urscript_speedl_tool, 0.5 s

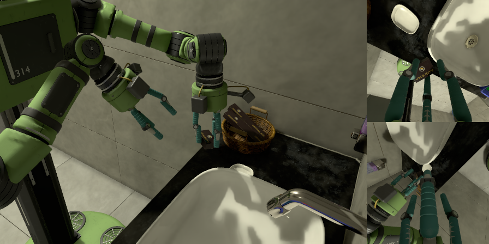R -46 397 575, 63 77 8, -69 60 -40, 66. L 77 460 606, 7 99 -12, 49 -14 -86, 43. Camera 672, 1 56 83, 100 -2 0

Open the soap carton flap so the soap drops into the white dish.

speedl(in_tool([-0.042, -0.046, 0.089, -0.21, 0.39, -0.52]), a=5) # right
rq_move(89) # right
speedl(in_tool([0.022, 0.030, -0.023, 0.17, 0.04, -0.68]), a=5) # left
rq_move(159) # left
